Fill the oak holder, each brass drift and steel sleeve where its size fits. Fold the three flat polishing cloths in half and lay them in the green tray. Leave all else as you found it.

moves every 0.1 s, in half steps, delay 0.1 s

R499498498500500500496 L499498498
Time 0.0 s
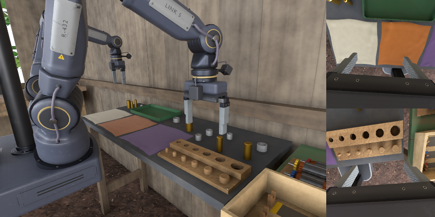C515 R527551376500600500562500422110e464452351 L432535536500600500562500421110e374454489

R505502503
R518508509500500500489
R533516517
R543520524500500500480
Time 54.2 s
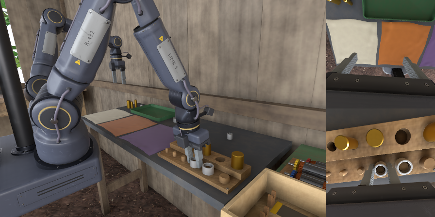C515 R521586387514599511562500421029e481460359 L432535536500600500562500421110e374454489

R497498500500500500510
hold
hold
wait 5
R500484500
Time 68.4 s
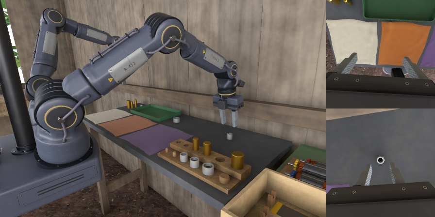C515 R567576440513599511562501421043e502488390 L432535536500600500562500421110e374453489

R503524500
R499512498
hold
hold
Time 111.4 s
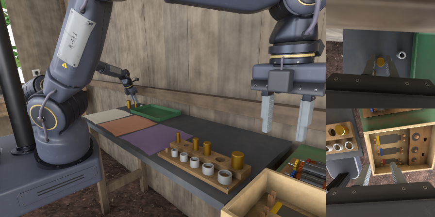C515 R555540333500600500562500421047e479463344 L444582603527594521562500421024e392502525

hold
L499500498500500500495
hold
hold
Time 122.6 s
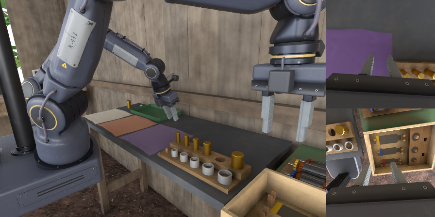C515 R555540333500600500562500421047e479463344 L506567452527594521562500421030e426466447

L464500598
L463500599
L464502600
L462502602
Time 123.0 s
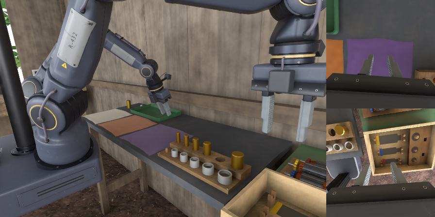C515 R555540333500600500562500421047e479463344 L499567472527594521562500421033e421462459

L462500602
L464500598
L463500599
L463502596
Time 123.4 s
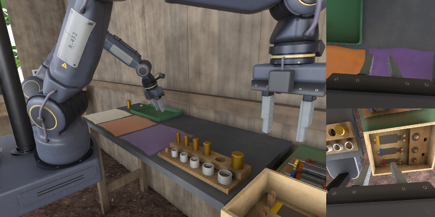C515 R555540333500600500562500421047e479463344 L491568493527594521562500421033e416462471

L464500598
L464500600
L464500600
L464500598
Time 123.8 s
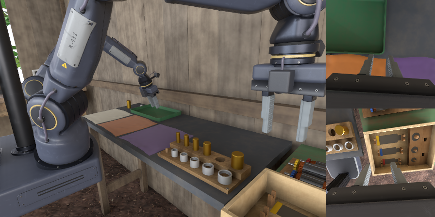C515 R555540333500600500562500421047e479463344 L484568513527594521562500421033e410463483

L464500600
L463500599
L462502602
L464502598
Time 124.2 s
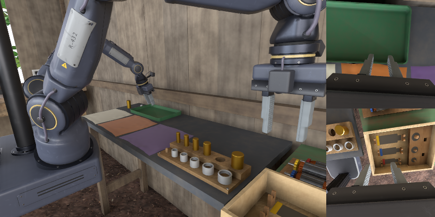C515 R555540333500600500562500421047e479463344 L477568534527594521562500421033e404466494

L464502598
L463502599
L464500600
L464500598
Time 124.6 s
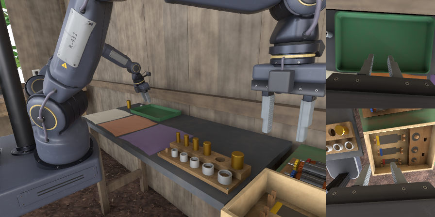C515 R555540333500600500562500421047e479463344 L470569554527594521562500421033e399472504

L463500599
L464502598
L466500599
L464502598
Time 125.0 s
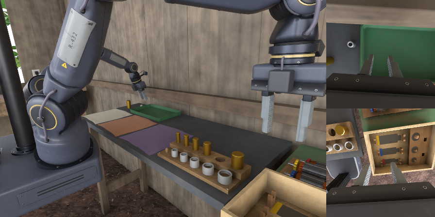C515 R555540333500600500562500421047e479463344 L462569577527594521562500421033e396481513

L465508595
L466518591
L476534565
L485546536
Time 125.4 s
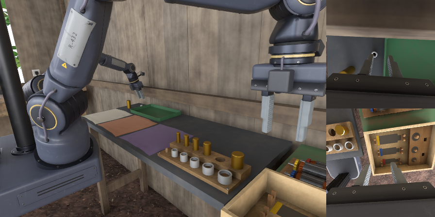C515 R555540333500600500562500421047e479463344 L456573593527594520562499421033e395493521

L495542512
L498528504
L497514500
L497504500
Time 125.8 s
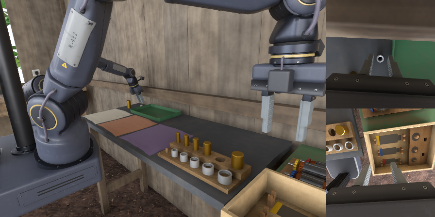C515 R555540333500600500562500421047e479463344 L455580594527594521562500421033e396498523

hold
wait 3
L500500497
hold
hold
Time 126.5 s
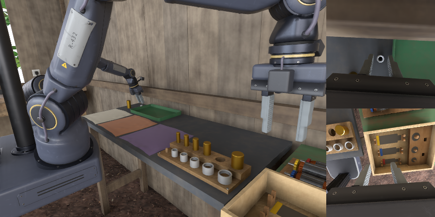C515 R555540333500600500562500421047e479463344 L455580594527594521562500421033e396498523

hold
L499504498
L497512500
L496522498
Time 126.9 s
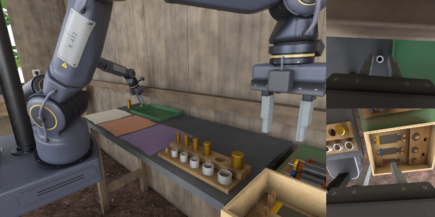C515 R555540333500600500562500421047e479463344 L456582594527594521562500421033e396499523

L496526498
L499524498
L497520500
L497514500
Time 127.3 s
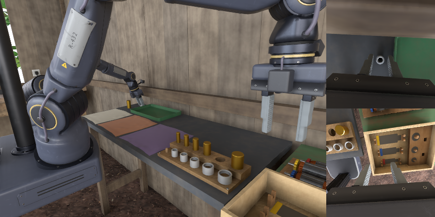C515 R555540333500600500562500421047e479463344 L455587594527594521562500421033e396501524

L497510500
L499504498
hold
hold
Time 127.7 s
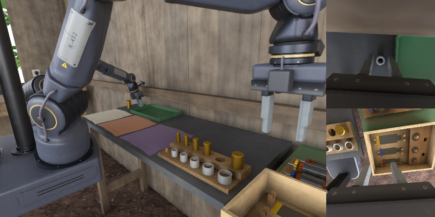C515 R555540333500600500562500421047e479463344 L455588594527594521562500421033e396502524

hold
L498498501500500500495
hold
hold
L499498498
